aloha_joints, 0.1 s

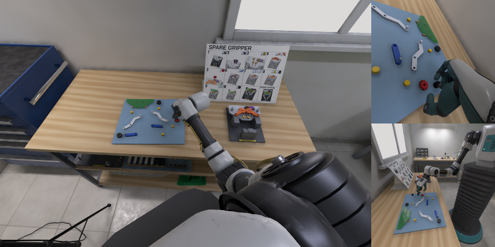R joints 13 13 93 17 -66 -7, 525 -294 837, 4 0 -100, 99 13 4, 20, tips 17 22 107, 17 72 108, 7 43 74, -10 40 66, -21 39 59. Torso joints 400. Base. Head -31 53. Camera 60 -43 1494, 51 -31 -80, -52 -85 0
[0.230, 0.220, 1.617, 0.294, -1.152, -0.127, 0.21, 0.017, 0.022, 0.107, 0.017, 0.072, 0.108, 0.007, 0.043, 0.074, -0.010, 0.040, 0.066, -0.021, 0.039, 0.059, 0.400, 0.000, 0.000, 0.000, -0.548, 0.922]

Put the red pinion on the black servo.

[0.262, 0.213, 1.573, 0.362, -1.151, -0.228, 0.22, 0.017, 0.022, 0.107, 0.017, 0.072, 0.108, 0.007, 0.043, 0.074, -0.010, 0.041, 0.065, -0.021, 0.039, 0.059, 0.400, 0.000, 0.000, -0.001, -0.547, 0.922]
